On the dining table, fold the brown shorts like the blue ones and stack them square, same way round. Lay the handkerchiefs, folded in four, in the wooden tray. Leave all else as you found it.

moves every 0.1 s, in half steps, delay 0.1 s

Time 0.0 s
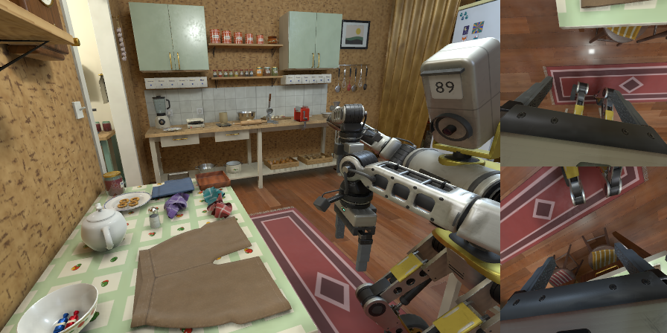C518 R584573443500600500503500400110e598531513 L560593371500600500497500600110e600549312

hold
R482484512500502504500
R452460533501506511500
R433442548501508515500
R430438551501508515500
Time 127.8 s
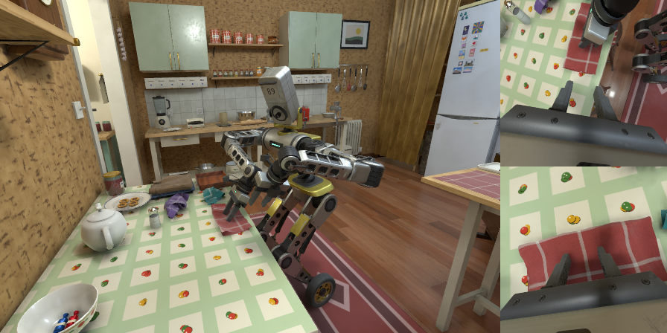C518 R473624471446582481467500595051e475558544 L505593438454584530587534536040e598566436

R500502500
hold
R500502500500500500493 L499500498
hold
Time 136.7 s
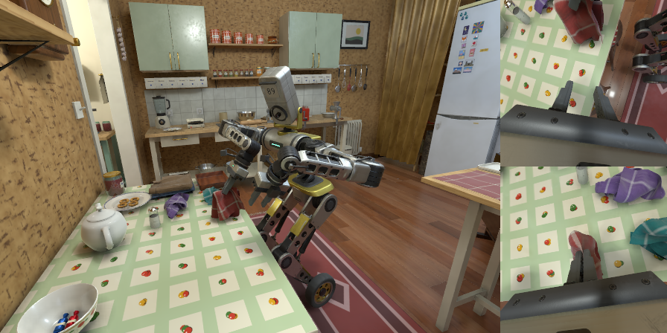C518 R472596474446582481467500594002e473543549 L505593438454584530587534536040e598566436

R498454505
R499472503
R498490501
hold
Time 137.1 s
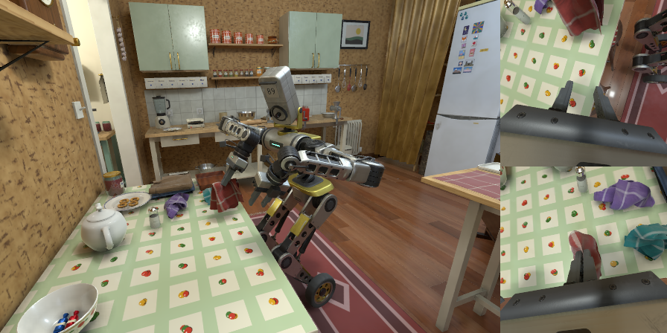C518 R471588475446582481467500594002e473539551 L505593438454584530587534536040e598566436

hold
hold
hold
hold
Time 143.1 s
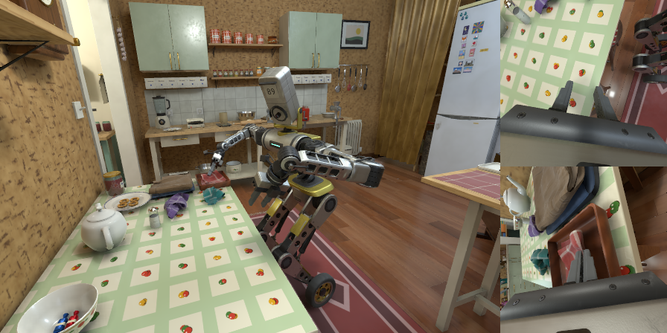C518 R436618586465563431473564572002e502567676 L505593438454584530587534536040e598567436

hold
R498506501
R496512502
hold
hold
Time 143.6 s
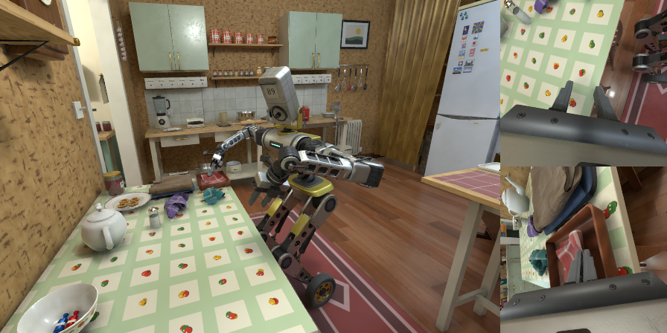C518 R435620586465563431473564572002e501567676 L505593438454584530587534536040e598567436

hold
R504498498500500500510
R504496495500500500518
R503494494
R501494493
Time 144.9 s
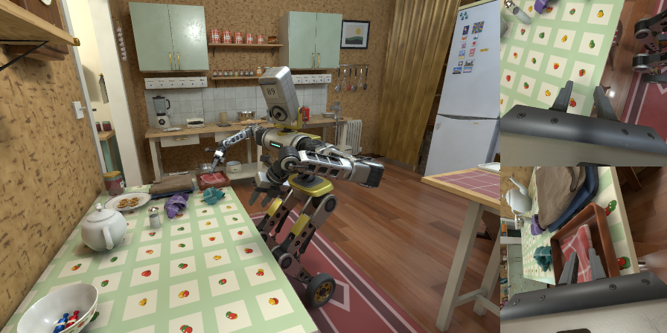C518 R438614589465563431473564572020e508567677 L505593438454584530587534536040e598567436

R520470499512500505500
R529464473524498507509e484490500
R529460462529498507500
R517468473520500507500
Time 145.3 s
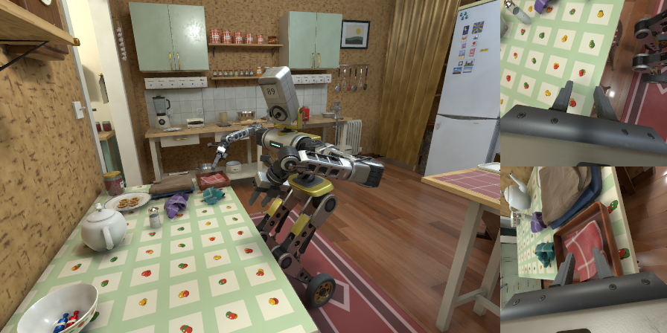C518 R443608589463568436471557577034e511565677 L505593438454584530587534536040e598566436

hold
hold
R500500500500500500500
hold
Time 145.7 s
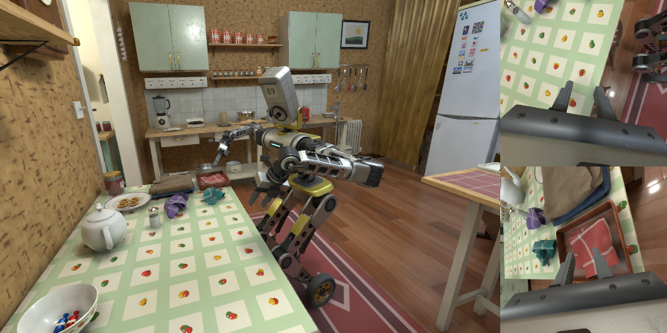C518 R445604586461572443470549582034e507565677 L505593438454584530587534536040e598566436

hold
R502504495509502488507
R505508488522502477514
R508512485526502472500
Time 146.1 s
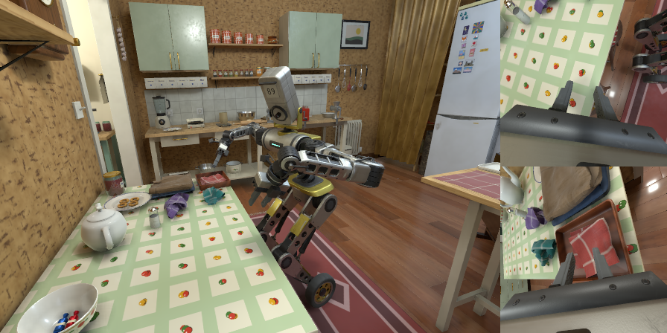C518 R445604585463575445472547583040e504565676 L505593438454584530587534536040e598566436

R509510486526504472507
R507508487526504472500
R509510486524504473503
R514518483525512482500
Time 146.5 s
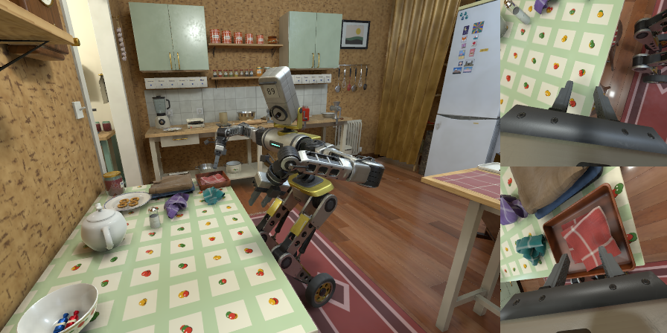C518 R446606582479590461482536592055e486565670 L505593438454584530587534536040e598566436

R516524483528520494503
R516526480529524498500
R516528480527524499503
R519528481527524499500
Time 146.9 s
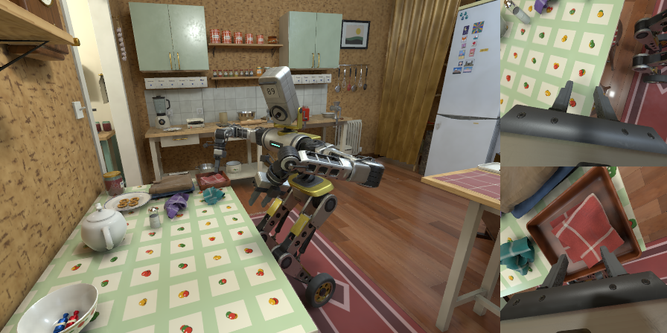C518 R449611578484597482497518598061e470565659 L505593438454584530587534536040e598566436

R518526483525522500500
R512524489516514500500
R505522497
R503520501e500500500
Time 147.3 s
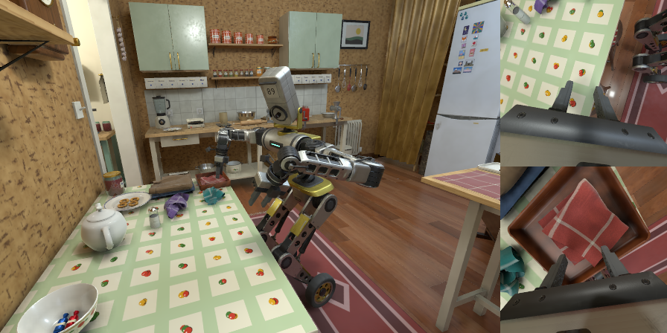C518 R453616575483598501511501599064e459567646 L505593438454584530587534536040e598566436

R503520501
hold
R501504502
hold
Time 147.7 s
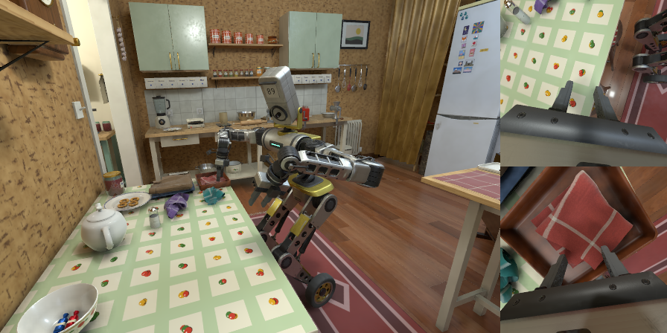C518 R453620575483598501512501599064e459568646 L505593438454584530587534536040e598566436

R500500500
R500502500500500500504
R501510497
R501518497
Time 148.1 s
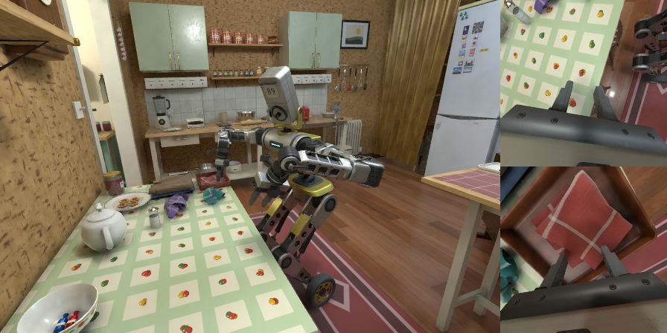C518 R453620575483598501512501599065e459568647 L505593438454584530587534536040e598566436

R501516497
R500510500
R500506500
R500504500
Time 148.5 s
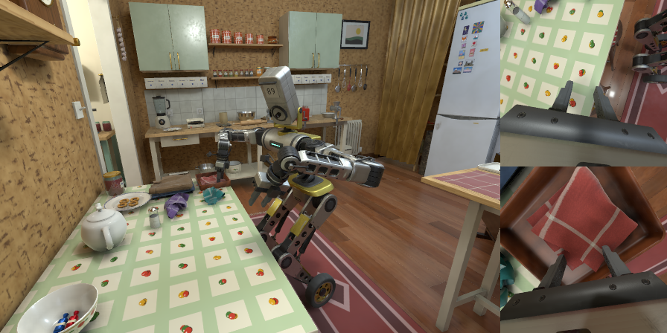C518 R453623575483598501512501599068e459569646 L505593438454584530587534536040e598566436

R500504500
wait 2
R499504498
R499504494500500500495
R499502494
R499502494500500500494
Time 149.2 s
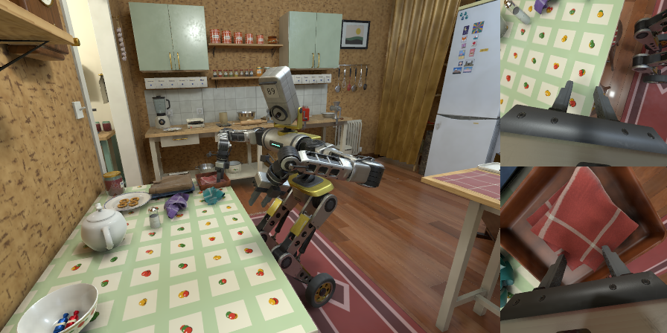C518 R453623574483598501512501599063e458569645 L505593438454584530587534536040e598566436

R498502492
R500502491500500500494
R501502493
R501502493500500500495
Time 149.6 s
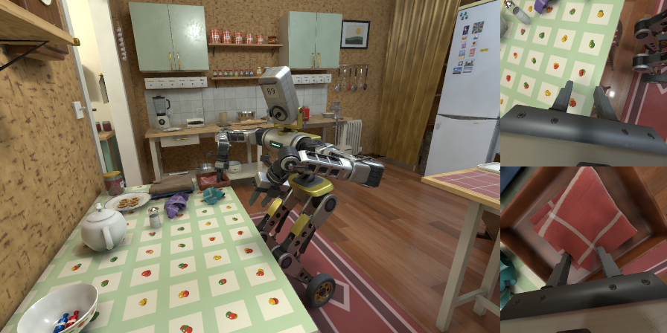C518 R453623573483598501512501599051e457569644 L505593438454584530587534536040e598566436

R499502494
R499502494500500500494
R498502492
R498502492500500500494
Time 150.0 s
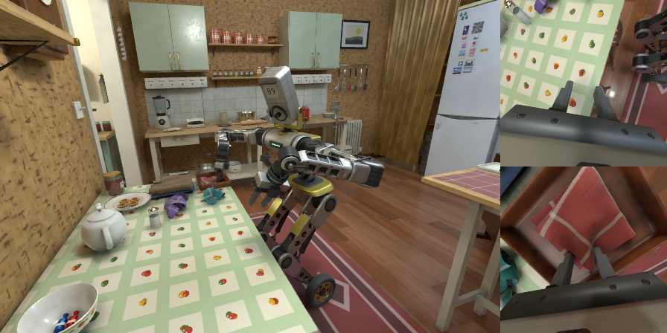C518 R453623571483598501512501599040e456569643 L505593438454584530587534536040e598566436

R499502494
R499502494
R500502496
hold
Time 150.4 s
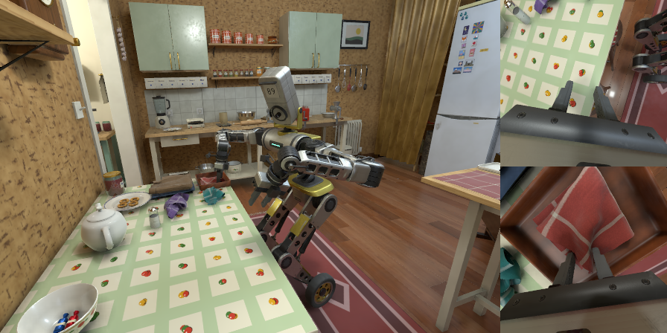C518 R453623570483598501512501599034e455570641 L505593438454584530587534536040e598566436

hold
R500502500499500498494
hold
R500502500500500500500
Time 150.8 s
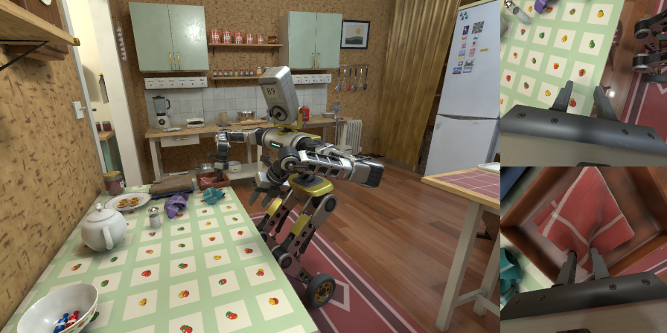C518 R453623570483599501512501599028e455570641 L505593438454584530587534536040e598566436

hold
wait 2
R500498500485500501500
R500496500472500504500
R500494500468500504500
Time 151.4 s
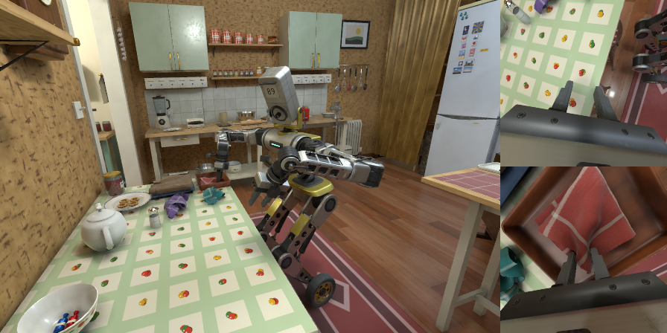C518 R453623570482598494512508599028e457570643 L505593438454584530587534536040e598566436

R500494496470500503506
R500494491479500502500
R499496489489500501512
R499498489
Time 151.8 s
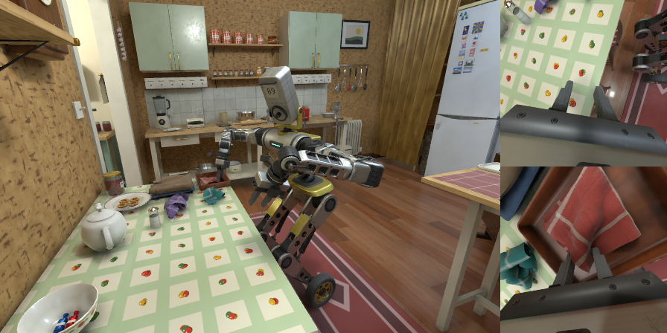C518 R453621568479595477511526596045e464569653 L505593438454584530587534536040e598566436

R498498496
R497486499
R497472499
R496466497
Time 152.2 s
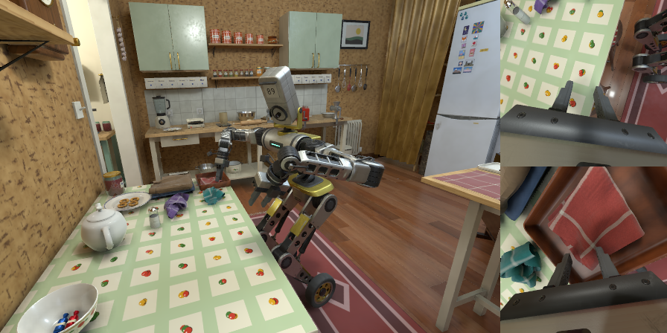C518 R452619568480595476512527596046e464569653 L505593438454584530587534536040e598566436

R495464498500498500500
R490462494505490497500
R485460490509482495500
R482460487512478496500
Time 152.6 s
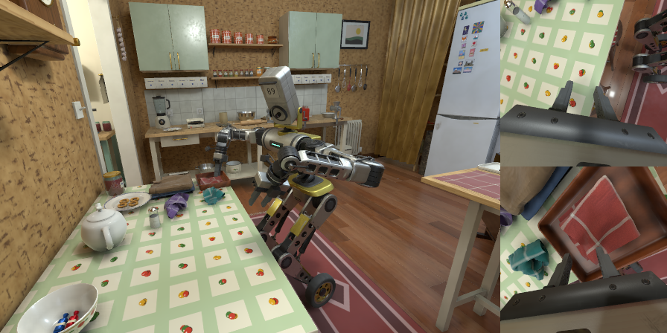C518 R451611567482596477507524597046e463567652 L505593438454584530587534536040e598566436

R483460489513476495500e476480468 Le500502500
R483460489513476495500
R484462488512480496500
R491476491507488496500
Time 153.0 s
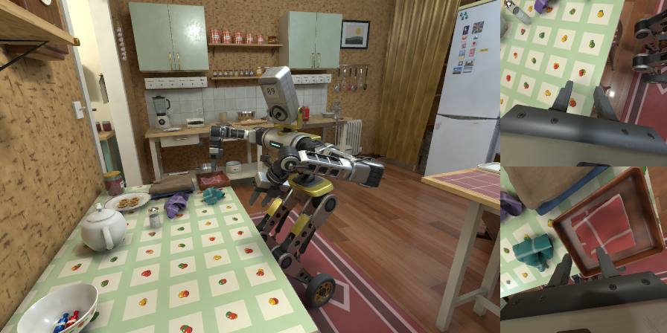C518 R447603564489598484491516598046e458563645 L505593438454584530587534536040e598567436

R496490497
hold
hold
R497502490503484501500
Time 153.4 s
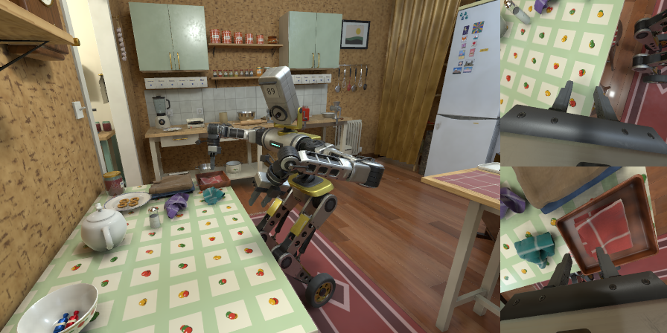C518 R446600564491598485488514598046e456562642 L505593438454584530587534536040e598567436

R496502480504468500500
R495502473506462499500
R495500473507464501497
R496500475509464500500
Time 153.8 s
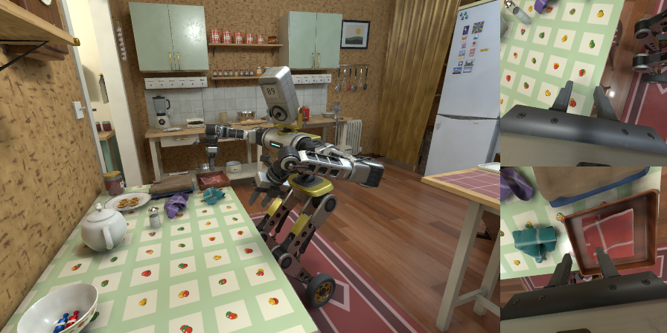C518 R445601560494599487467510594046e453562638 L505593438454584530587534536040e598567436

R496500475507464501500
R493500474506462499500
R494500476506462499500
R494500476506464499500
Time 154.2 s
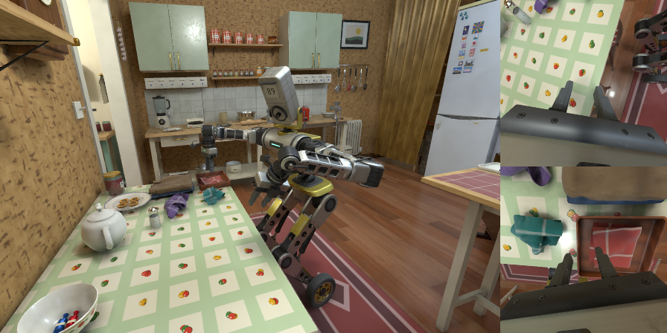C518 R444601554497600492443505582043e450562630 L505593438454584530587534536040e598567436

R494500476507464501497
R494500476507462501497
R493500474507462501500
R493500474507464501500
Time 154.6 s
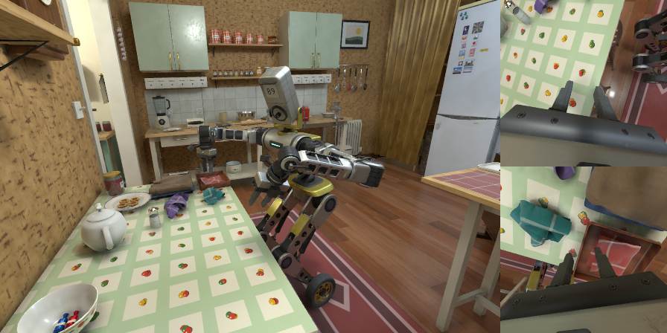C518 R442601549499600496422502563040e447562622 L505593438454584530587534536040e598567436

R494500476506464499500
R495504478504464500500
R496510480500464500500e498496479
R496512480500466500500
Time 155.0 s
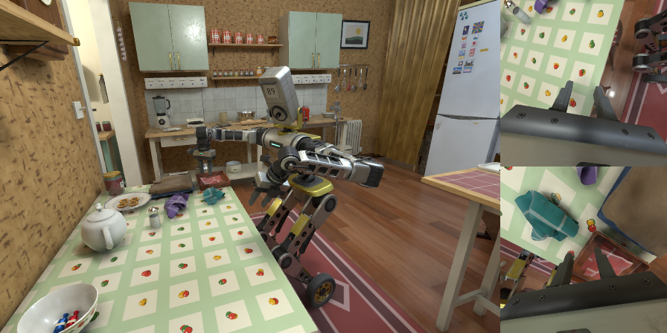C518 R441601544500600501408500540040e446562615 L505593438454584530587534536040e598567436

R496510480500466500500
R496512480500464500500
R495514482498464501500
R495512482498466501500
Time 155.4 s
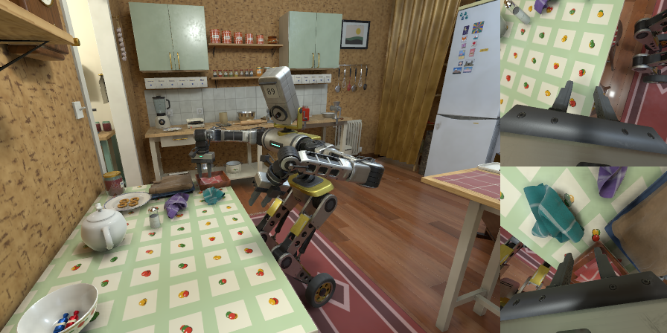C518 R440604540500600500401500515040e445562611 L505593438454584530587534536040e598567436

R497512481500466500500
R496512480500466500500
R494512480500466500500
R496512480500464500500
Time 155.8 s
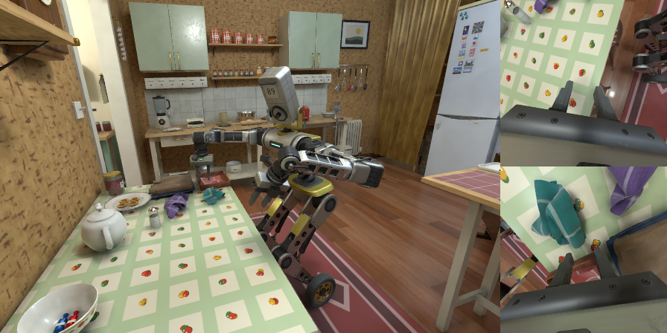C518 R439606536500600500401500489040e445563607 L505593438454584530587534536040e598567436

R497514481500466500500
R498530488500480500500
R498546496
R498548501
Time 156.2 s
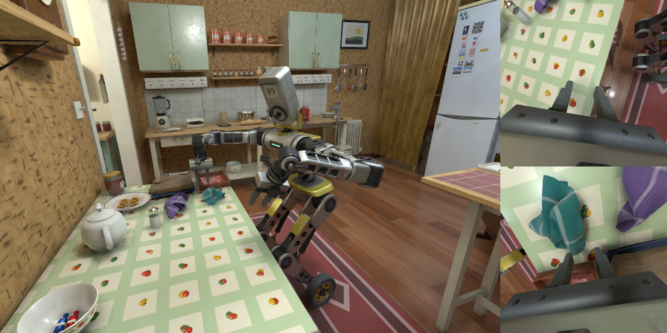C518 R438611533500600501404500471040e445565604 L505593438454584530587534536040e598567436

R501538502
R500532500
R500528500
R500518500
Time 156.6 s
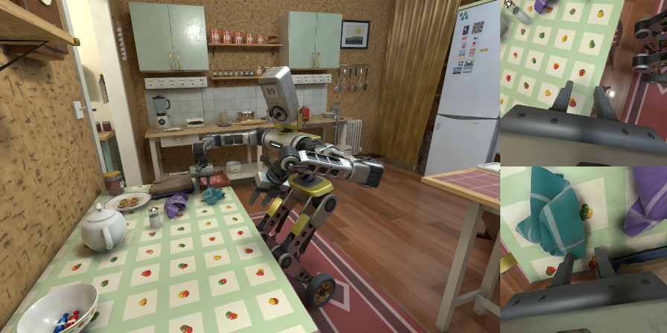C518 R438620533500600500404500471040e445569604 L505593438454584530587534536040e598567436

hold
hold
hold
R500508500
R500516500
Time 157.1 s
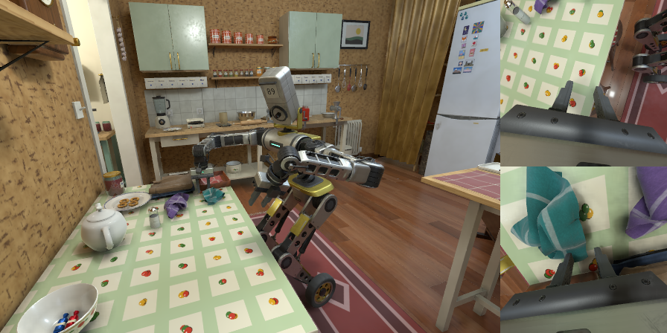C518 R438621533500600500404500471040e445570604 L505593438454584530587534536040e598567436

R503514501
R505506502500498500494
R507502501
R507502501500500500491
